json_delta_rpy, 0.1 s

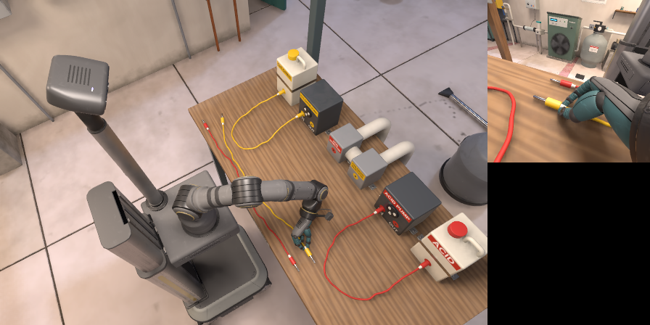R 350 -284 871, -4 -59 -81, -100 6 1, 0, tips 15 32 104, 14 48 105, 5 36 61. Base. Camera 91 -540 2106, 17 48 -86, 87 -48 -10

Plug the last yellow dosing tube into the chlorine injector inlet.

{"arm": {"position": {"x": 0.2, "y": 0.1, "z": 4.0}, "rotation": {"roll": -0.1, "pitch": 0.0, "yaw": 0.3}, "index": {"index_x": 0.1, "index_y": 0.9, "index_z": 0.3}, "middle": {"middle_x": 0.0, "middle_y": 0.1, "middle_z": -1.6}}}
